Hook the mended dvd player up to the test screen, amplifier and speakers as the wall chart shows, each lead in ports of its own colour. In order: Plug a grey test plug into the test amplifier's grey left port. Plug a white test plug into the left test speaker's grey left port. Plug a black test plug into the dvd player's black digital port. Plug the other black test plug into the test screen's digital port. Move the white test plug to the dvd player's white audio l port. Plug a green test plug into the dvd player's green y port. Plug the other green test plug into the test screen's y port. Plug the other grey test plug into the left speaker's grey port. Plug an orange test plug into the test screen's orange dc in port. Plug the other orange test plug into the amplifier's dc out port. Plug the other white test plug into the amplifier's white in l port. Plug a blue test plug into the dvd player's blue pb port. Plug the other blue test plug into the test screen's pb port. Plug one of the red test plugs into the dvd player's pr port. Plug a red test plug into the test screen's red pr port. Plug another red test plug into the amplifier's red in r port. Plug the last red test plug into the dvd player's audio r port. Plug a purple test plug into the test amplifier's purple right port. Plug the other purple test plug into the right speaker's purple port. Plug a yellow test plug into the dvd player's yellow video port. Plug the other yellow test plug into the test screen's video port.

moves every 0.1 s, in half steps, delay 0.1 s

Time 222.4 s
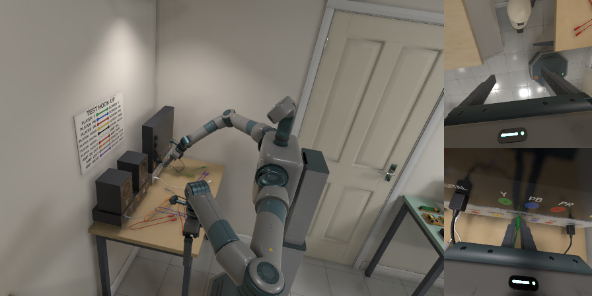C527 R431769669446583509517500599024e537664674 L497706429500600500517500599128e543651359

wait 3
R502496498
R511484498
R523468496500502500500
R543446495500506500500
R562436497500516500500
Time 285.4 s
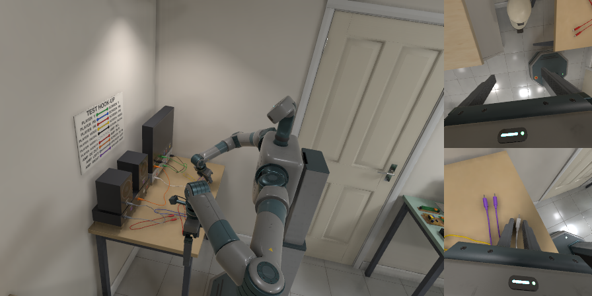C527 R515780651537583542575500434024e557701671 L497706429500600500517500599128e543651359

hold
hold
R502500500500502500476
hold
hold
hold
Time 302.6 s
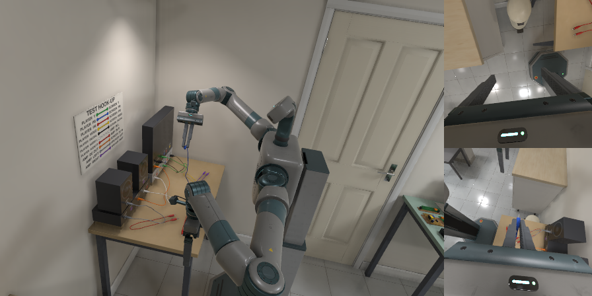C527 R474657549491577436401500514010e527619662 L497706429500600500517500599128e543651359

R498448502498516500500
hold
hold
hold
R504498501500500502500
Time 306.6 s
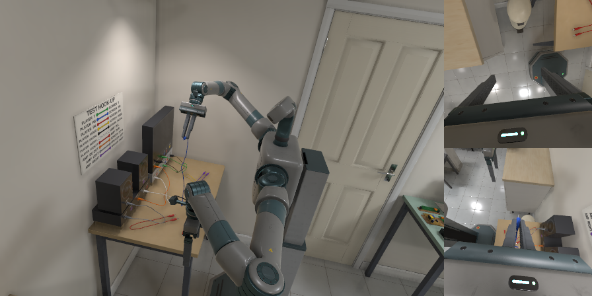C527 R473649548485576437403500523010e529615661 L497706429500600500517500599128e543651359

hold
hold
hold
hold
hold
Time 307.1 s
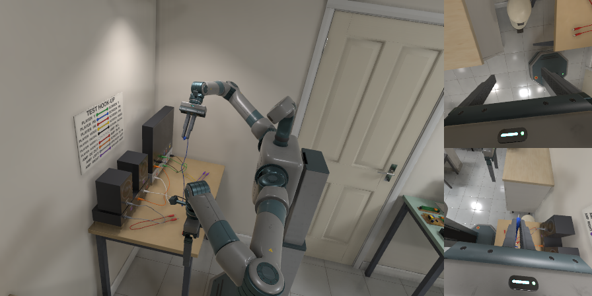C527 R473649548485576437403500523010e529615661 L497706429500600500517500599128e543651359

hold
hold
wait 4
R502498511500502500500
R502498521500506500500
R503498541500514500500
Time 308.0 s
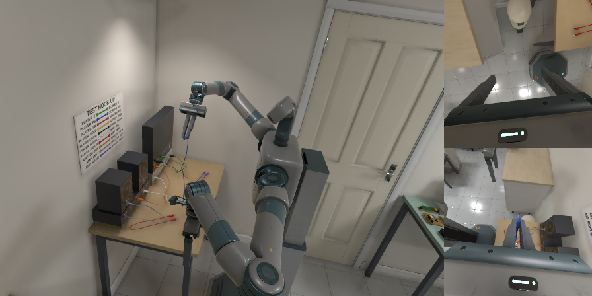C527 R473649549485576437403500524010e530615662 L497706429500600500517500599128e543651359

R504500560500520500500
R505500578500526500500
R505500586500528500500
R503500590500530500500e570510543
R502500592502532500500e570508539
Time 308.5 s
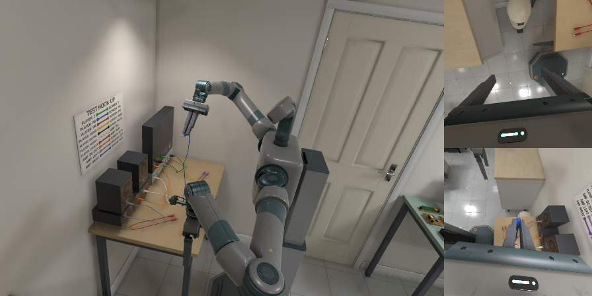C527 R473649563475576440408500539010e541617671 L497706429500600500517500599128e543651359

R502498592502532500500e569510536
R504500592502532500500e567516534
R504500592500532500500e566520532
R503504596500532500500e562522527
R504520602500532498500e568530530
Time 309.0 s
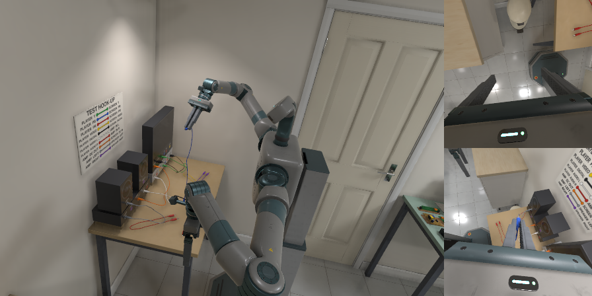C527 R473650582462576447419500559010e556621678 L497706429500600500517500599128e543651359

R506542607502532498500
R510576605502528498500
R513604598502522498500
R518620595503520496500
R522624595505522497500
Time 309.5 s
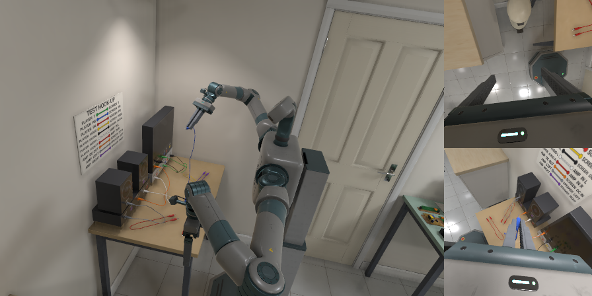C527 R474663603453577456433501574010e571633685 L497706429500600500517500599128e543651359

R527618600505526497500
R532614607505530497500
R533608611503532496500
R533608613503532494500
R531608613503532494500
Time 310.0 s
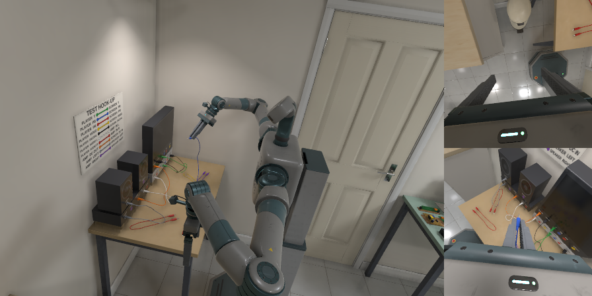C527 R479688625447579468449501586010e589647688 L497706430500600500517500599128e543651359

R529610613503534494500
R526614608503536496500
R522616605503538496500
R517622598503540496500
R510624593503542494500
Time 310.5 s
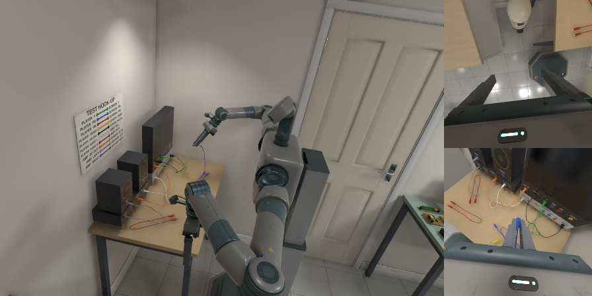C527 R483712648444581483472501596010e602654688 L497706430500600500517500599128e543651359

R503630586503544496500
R498632581503546496500
R493636576501546496500
R486636571501544496500e428504508
R465636559500534498500e398504504
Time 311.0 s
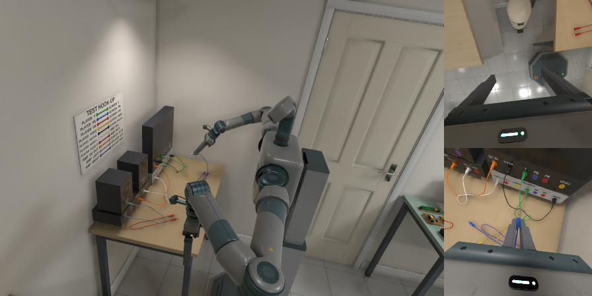C527 R483740666444583501503501600010e596656688 L497706430500600500517500599128e543651359

R443628547502524500500e372510500
R409606535e357524491
R381580528502506500500e352524484
R362548525
R356526523
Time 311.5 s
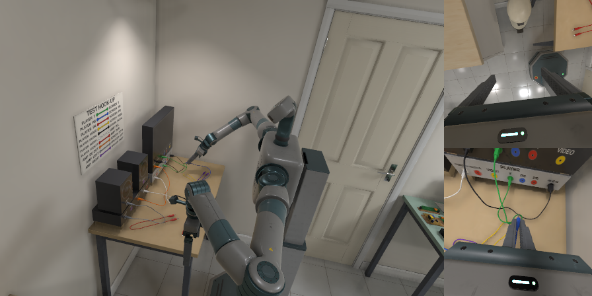C527 R467764675446583509517500599010e568659686 L497706430500600500517500599128e543651359

R366512521
R385508516
R414508513e420518470
R440506508e443518476
R465504504e466512484
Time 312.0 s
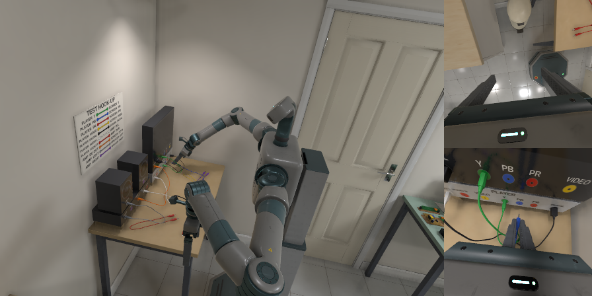C527 R443768679446584509517500599010e548662680 L497706429500600500517500599128e543651359

Re481506491
hold
hold
hold
hold
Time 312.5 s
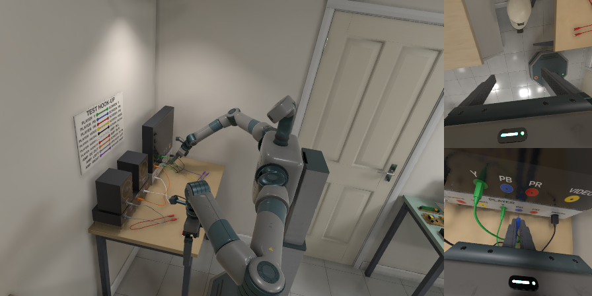C527 R440768679445583510517500599010e546663679 L497706429500600500517500599128e543651359

hold
hold
hold
R500496498
hold
hold
R500498498
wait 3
R500498500
R496500499
R492500501
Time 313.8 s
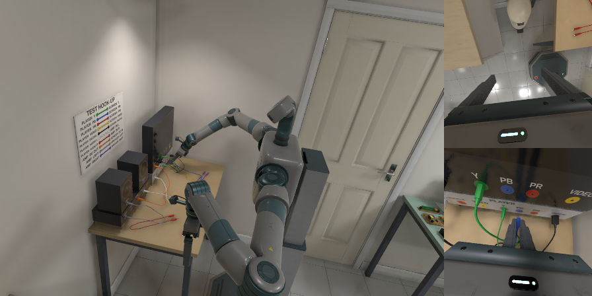C527 R439768679445583510517500599010e545663678 L497706430500600500517500599128e543651359

R489500502
R487498502
R489498502
R489498502
R489498502
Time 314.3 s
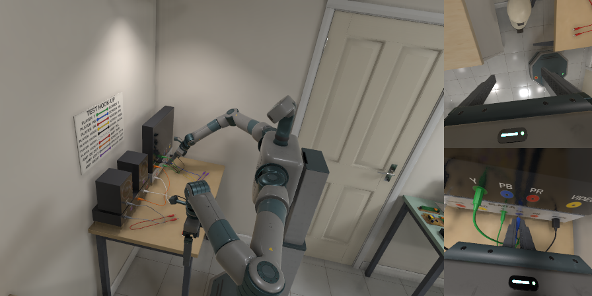C527 R436769679445583510517500599010e543663677 L497706430500600500517500599128e543651359

R487498502
R485498503
R483498503
R485498503
R483498503500500502500
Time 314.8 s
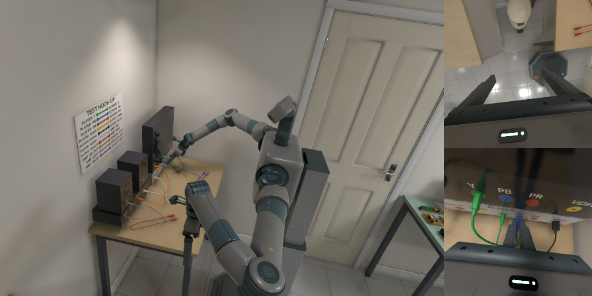C527 R434769680446584509517500599010e540663676 L497706429500600500517500599128e543651359

R479498504
R479498504
R479496504
R500498500500500502500
hold
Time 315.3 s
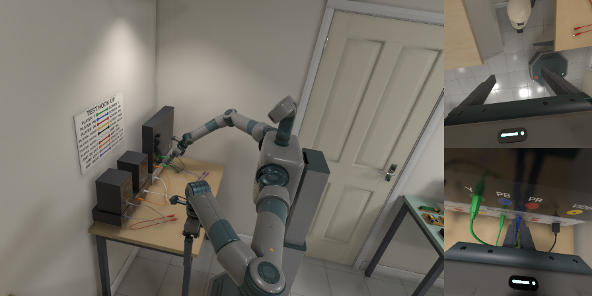C527 R433769680447584509517500599010e539664675 L497706429500600500517500599128e543651359

hold
hold
hold
hold
R498496498501500504500
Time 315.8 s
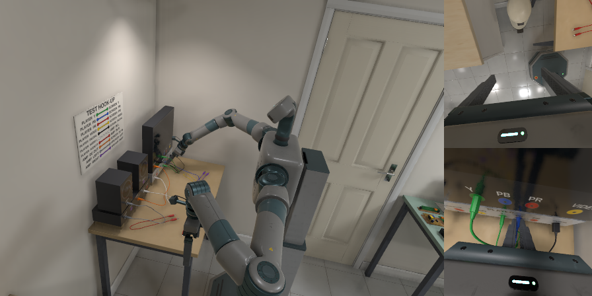C527 R433769680446584509517501599010e539664676 L497706429500600500517500599128e543651359

R500496498
hold
hold
hold
R500496498500500500514
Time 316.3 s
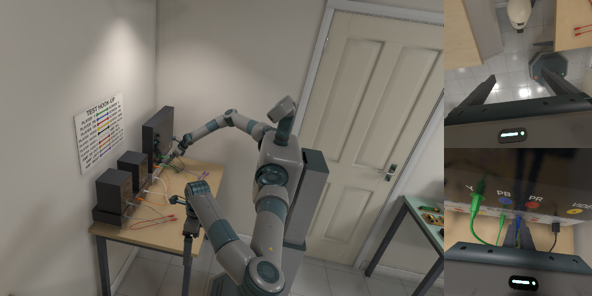C527 R433769680445583509517500599010e540664676 L497706430500600500517500599128e543651359

hold
hold
R502498500
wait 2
R504496501
R513484498
R525466494
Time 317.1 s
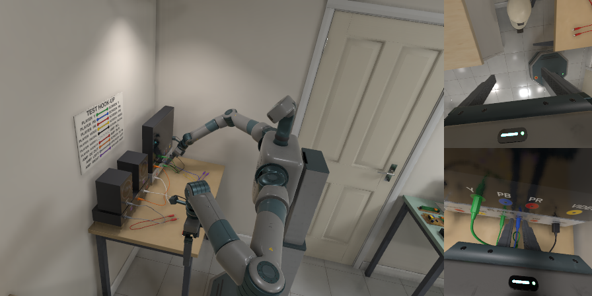C527 R433769680446583509517500599024e541663676 L497706430500600500517500599128e543651359

R545442486500496500500
R563424477500490500500
R583420454500478500500
R595422431500464500500e601458536
R603434410500452500500e602466530
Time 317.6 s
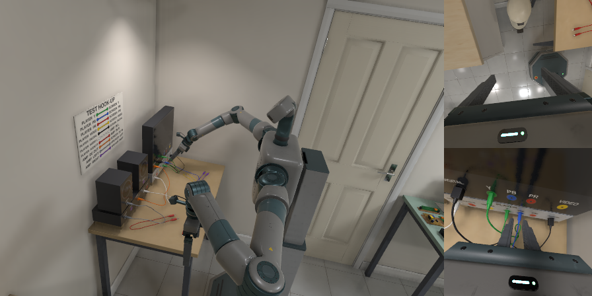C527 R444756675445583506510500600024e557656684 L497706430500600500517500599128e543651359

R603450398498442500500e595474525
R601472390498436498500e578486518
R595492385498432498500e563504509
R585518383498430498500
R580540382498428498500
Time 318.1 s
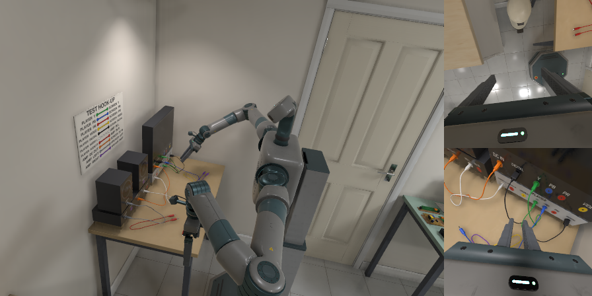C527 R465748654448584483469499595024e574654687 L497706430500600500517500599128e543650359

R575550383498428500500
R577554384498428500500
R580552388498432500500
R581548394500436500500
R572552411500446500500
